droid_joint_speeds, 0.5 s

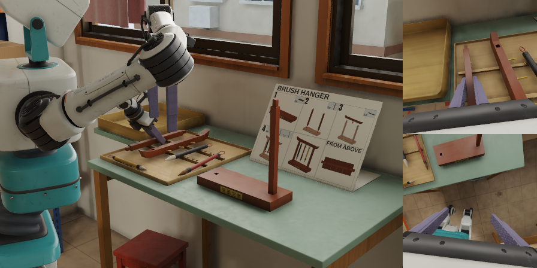R joints 125 37 -91 111 -57 98 -104, 351 -127 306, 0 0 -100, 0 -100 0, 128. L joints 20 66 -26 94 41 -56 -136, 562 529 25, 60 23 -77, 37 -93 0, 20. Torso joints 378. Base. Camera -76 -1360 679, 38 87 -30, 92 -40 -1

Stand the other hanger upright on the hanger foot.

[0.00, 0.00, 0.00, 0.00, 0.00, 0.00, 0.00, 0.00, 0.06, 0.04, 0.03, 0.06, 0.08, -0.10, 0.01, 1.00, 0.000, 0.000, 0.000, 0.000]
